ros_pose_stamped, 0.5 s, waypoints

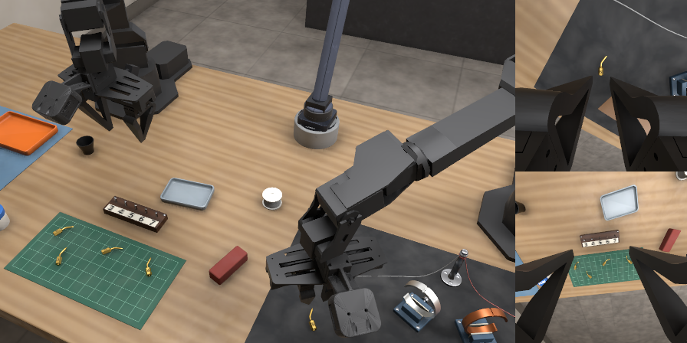R 363 -204 192, -6 1 -100, 0 100 1, 66. L 430 175 76, 0 -3 -100, -65 76 -2, 21. Camera 766 260 651, -64 -34 -69, -47 88 0
right_pose: {position: {x: 0.3630, y: -0.2042, z: 0.1921}, orientation: {x: -0.001, y: -1.000, z: -0.005, w: 0.030}}
right_gripper: {position: 0.0660}
left_pose: {position: {x: 0.4302, y: 0.1754, z: 0.0759}, orientation: {x: 0.349, y: -0.937, z: 0.013, w: 0.006}}
left_gripper: {position: 0.0206}

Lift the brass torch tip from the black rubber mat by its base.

right_pose: {position: {x: 0.3632, y: -0.2043, z: 0.1921}, orientation: {x: -0.001, y: -1.000, z: -0.005, w: 0.030}}
left_pose: {position: {x: 0.4382, y: 0.1818, z: 0.0245}, orientation: {x: 0.360, y: -0.933, z: 0.015, w: -0.018}}
